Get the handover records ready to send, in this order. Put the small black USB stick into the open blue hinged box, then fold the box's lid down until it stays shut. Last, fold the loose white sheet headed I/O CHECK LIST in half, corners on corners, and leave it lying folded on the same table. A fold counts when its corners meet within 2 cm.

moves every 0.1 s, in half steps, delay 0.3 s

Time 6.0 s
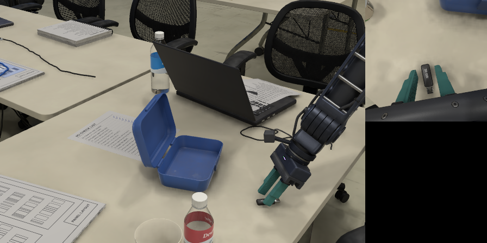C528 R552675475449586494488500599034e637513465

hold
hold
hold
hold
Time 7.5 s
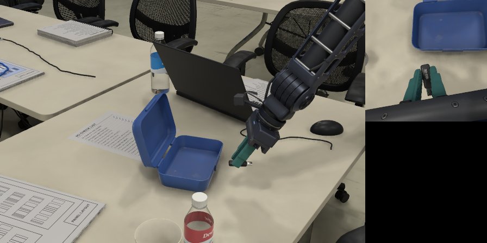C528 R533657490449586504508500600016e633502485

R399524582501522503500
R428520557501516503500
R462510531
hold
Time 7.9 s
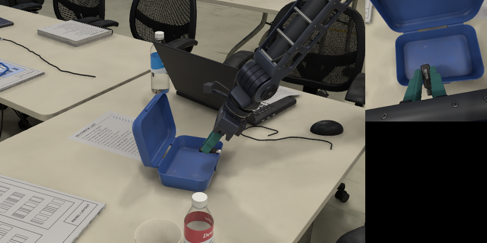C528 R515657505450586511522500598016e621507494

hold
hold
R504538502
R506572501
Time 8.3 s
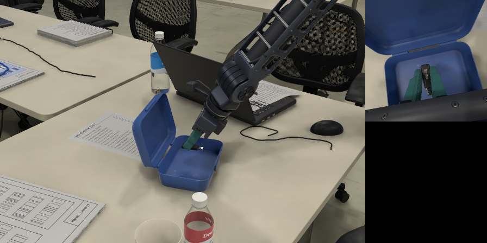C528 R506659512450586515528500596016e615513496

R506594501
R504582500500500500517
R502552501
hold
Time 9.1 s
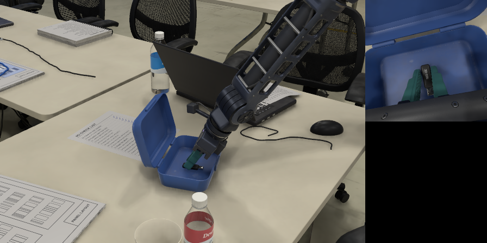C528 R507675513450586515528500596031e609523491

hold
R497458501
R489418504499500497494
R474384508498500495500e526422593
R459380512496500489489e516428619
R447382515497500488500e506442628
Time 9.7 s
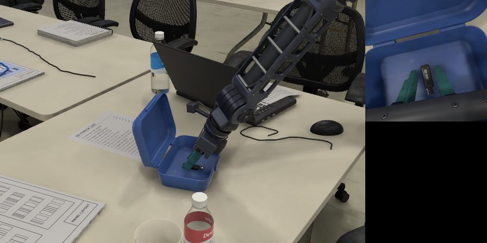C528 R507672512451586515528500596033e609523491

R440384517496500485494e502458622
R439384518496500485500
R436386519496500485493
R434390520495500487500
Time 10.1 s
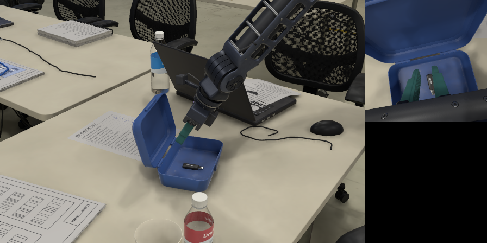C528 R500653514455588513528500596016e613511507

R424402523495500487500
R409426527496500489500
R396456530497500492491
R398506531498500495500
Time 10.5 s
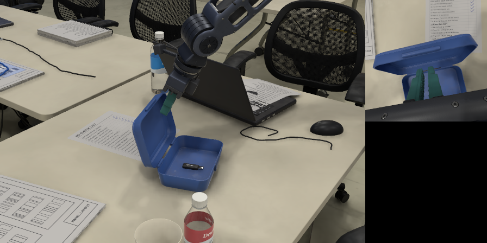C528 R490635518463592511528500596009e613507523

R411548528
R442590517
R470606508e453568503
R493584501e471544500
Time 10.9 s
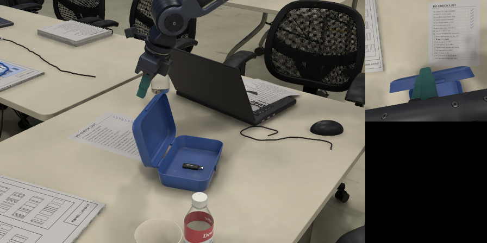C528 R473628523467594510529500596000e605515530

R500548500
hold
hold
hold
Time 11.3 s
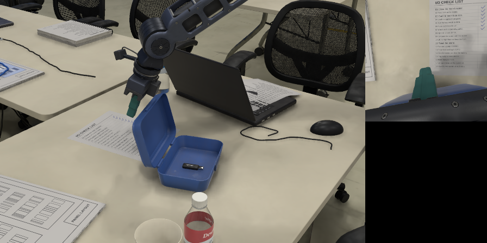C528 R468644524468594510529500596000e596527531

hold
R530484492
R561468482
R595450470
R606448469
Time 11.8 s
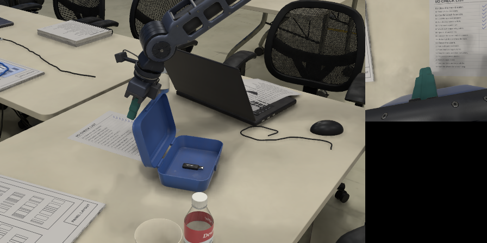C528 R468645524467594510529500596000e596528531

R583462476
R548478486
hold
hold
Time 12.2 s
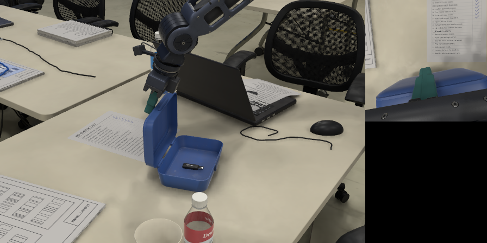C528 R482637520467594510528500596000e604516529

hold
hold
R535502490502500505500
R569506479504500511500
R597520469504500515500
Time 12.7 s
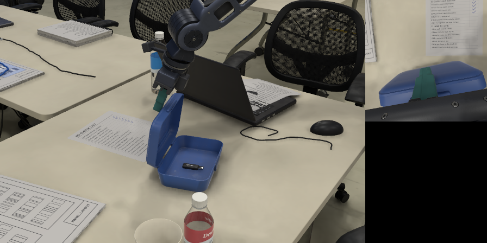C528 R486636519467594510529500596000e609511527

R599536470505500518500
R593554474503500517500
R589564474506500516500
R573572478504500515500
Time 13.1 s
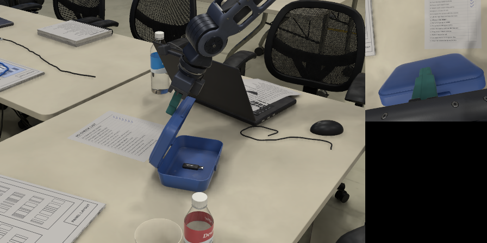C528 R496638515462592511529500596000e614506522

R561576482505500513500
R542570490504500511500
R529560493503500508500
R515538496
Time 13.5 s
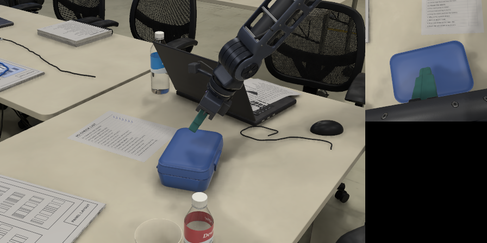C528 R510648511453587513528500596000e621503506

R508520497501500503500
R503506499
hold
hold
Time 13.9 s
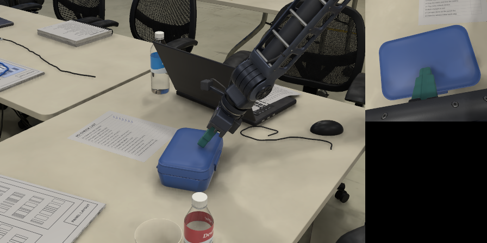C528 R515658510450585515528500596000e621509492

R483486514505488494512
R465470528511476485527
R447458544514466480500
R442456546514462478537
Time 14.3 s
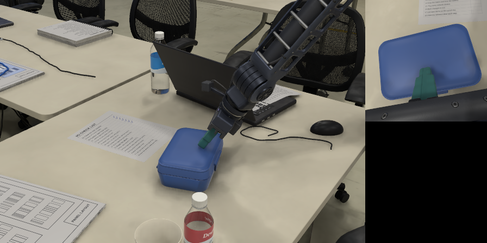C528 R515658510449585515528500596000e622509490

R438466551513462477500
R435472552513462477514
R431482555512462479500
R431486556510460478513
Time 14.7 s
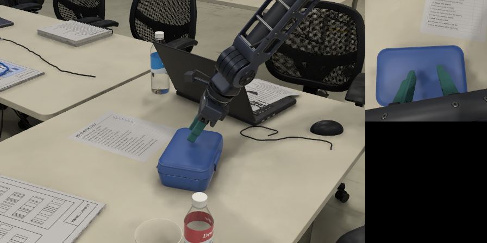C528 R507652516456589513510490599041e617506510

R431494556509460480500
R430496558507460479514
R431500555507458479500
R431504556507458479513
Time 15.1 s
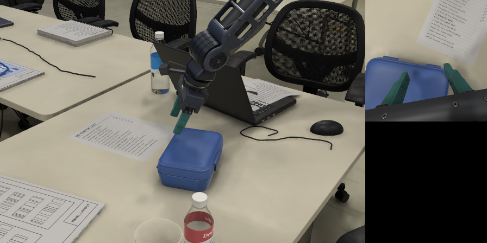C528 R496649525465593511486484598068e610510532

R431506556506458481500
R431510556505458480512
R431512555504458482500
R431516555502458481503
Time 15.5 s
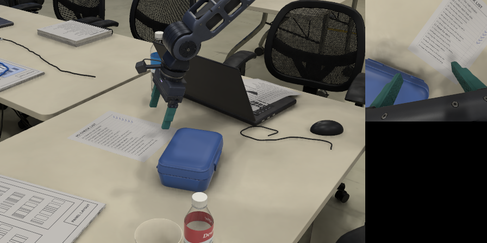C528 R485649535475596508462483591095e602520549

R431518555501458483500
R431522555501458483500
R434528554501458483500
R436534550499458482500
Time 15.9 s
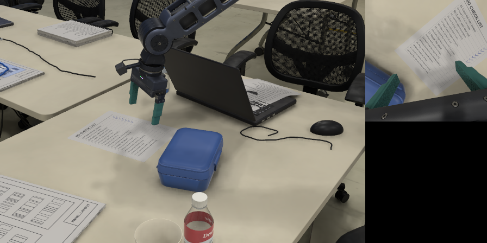C528 R474651544484599504439487578110e594534559

R438538551499458482500
R442538546497460483500
R459530532499470488500
R479518517
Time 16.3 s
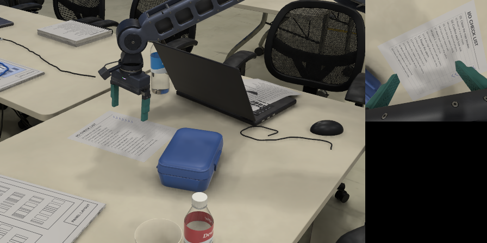C528 R463656553494600502421494561110e586554564

hold
hold
hold
hold
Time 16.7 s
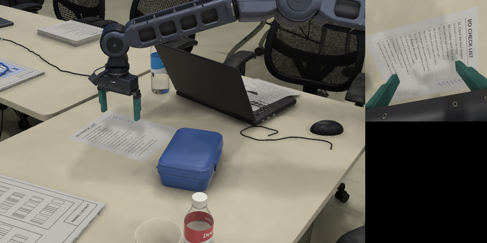C528 R456660558500600500412501548110e579576561

hold
hold
R501498498
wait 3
R505528504
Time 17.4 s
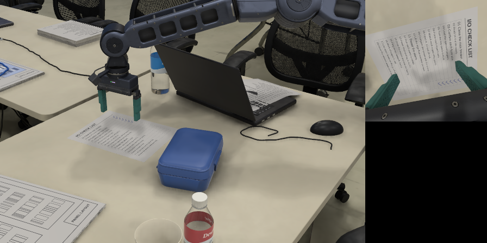C528 R456660558500600500412500548110e579576561

R508558510
R513584515
R513586515
R510572511
R506554507
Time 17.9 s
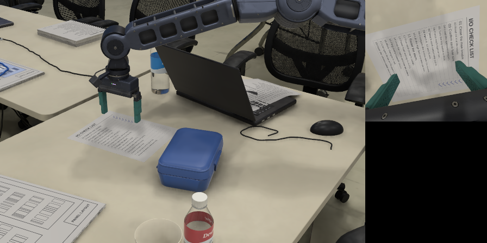C528 R457664558500600500412500548110e579577561

R501528503
hold
hold
R500502500500502500460
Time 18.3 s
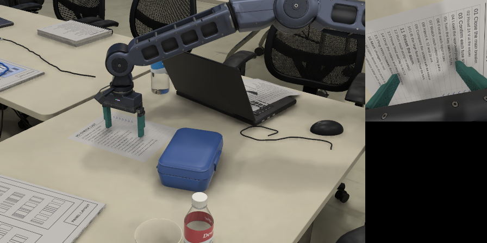C528 R459676560500600500412500548110e578581563

R500502500500502500490
R500502500500500500490
R500502500500500500490
R500502500500500500490
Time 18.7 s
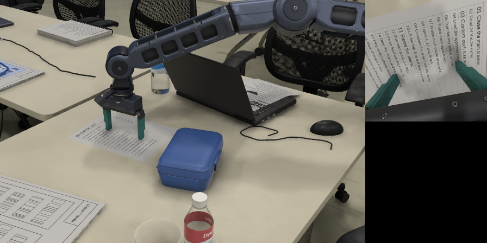C528 R458678560500600500412500548110e578583563

R502502501500500500490
R502502501500500500490
R502502501500500500490
R500502500500500500490
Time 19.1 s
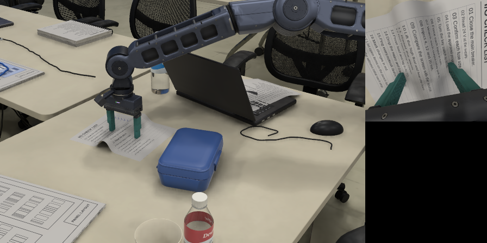C528 R458678560500600500412500548080e578583563

R500502500500500500490
R500502500500500500490
R501502498500500500492
hold
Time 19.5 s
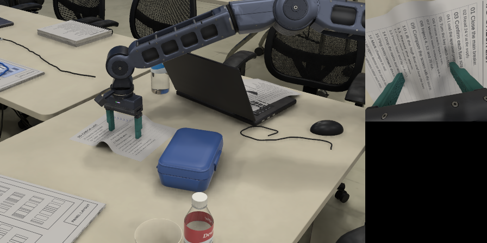C528 R459678560500600500412500548077e578582563

hold
R500502500
hold
hold
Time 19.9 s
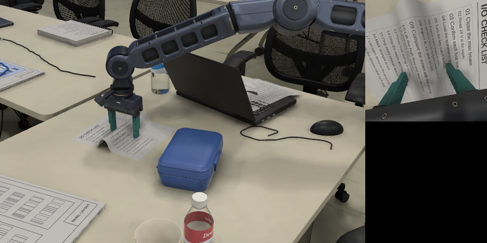C528 R459678560500600500412500548063e578582563

hold
R500498500500500500490
R500494500500500500490
R500488500500500500490
R500484500500500500490
R500478500500500500490
R500474500500500500490
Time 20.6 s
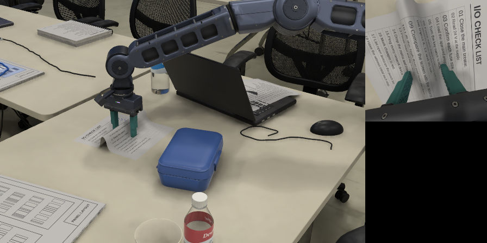C528 R458677560500600500412500548052e578582563

R500470500500500500490
R500466500500500500490
R502464501500500500490e505480509
R502462501500500500490
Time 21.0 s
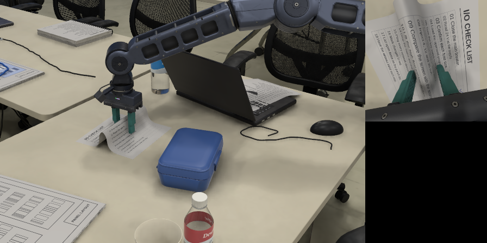C528 R458674560500600500412500548042e579580563

R502460501500500500490
R501456498500500500490
R500450500500500500490
R500446500500500500494
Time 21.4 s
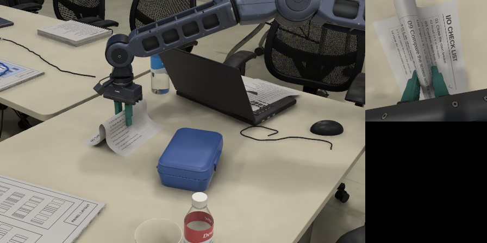C528 R459668560500600500412500548022e579577564

R500440500500500500494
R500440500500500500495
R500454500
R500476500
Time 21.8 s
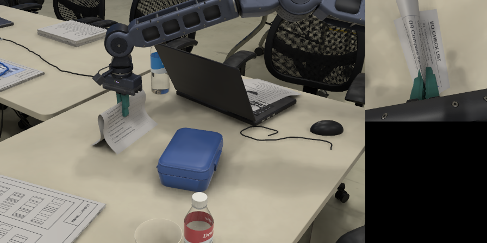C528 R459660560500600500412500548002e580572565

hold
hold
hold
hold
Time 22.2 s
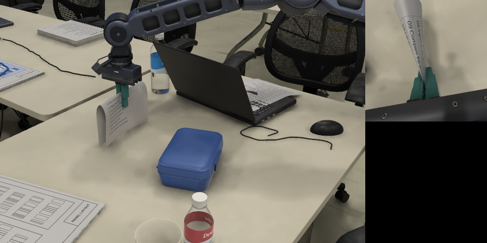C528 R459653560500600500412500548002e581568564

R487498501507500514500
R475498502515500529500
R464496501521500540500
R462498501524500544500
R462498502524500544500
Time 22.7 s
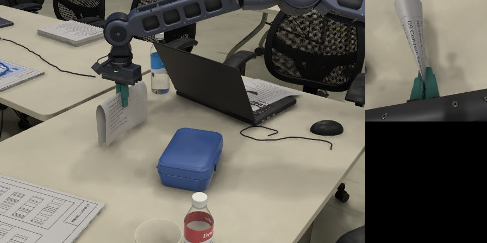C528 R458653560499600500412499548002e581568564

R462498502524500544500
R460500502523500546500e512452459
R460504502523498546500
R458512501525500546500
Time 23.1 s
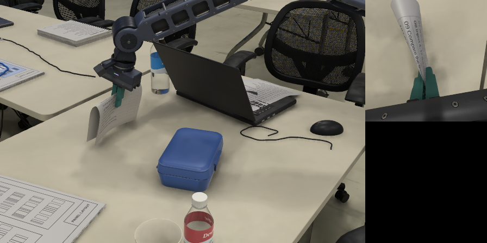C528 R452653561476596513416473547002e584556562

R457518503526500545500
R459530499524500544500
R466540498524500544500e485532348
R491560487519500535500e490546329
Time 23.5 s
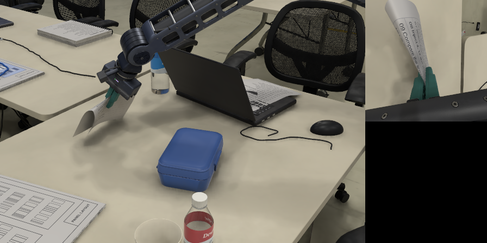C528 R446654561453585526426447541002e586549554

R517576477514500526500e496558309
R543572469e508556313
R552562468506500507538e516550334
R535528481503500503500e514526401
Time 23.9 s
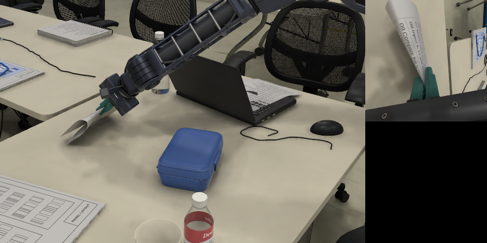C528 R440661561435567536441426533002e583553533

R511502494e506504468
R498488505e500492509
R497492503e498492514
Re499496506
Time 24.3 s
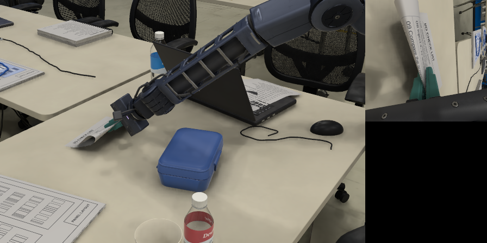C528 R447671556431562538446422530012e585561506

hold
hold
hold
hold
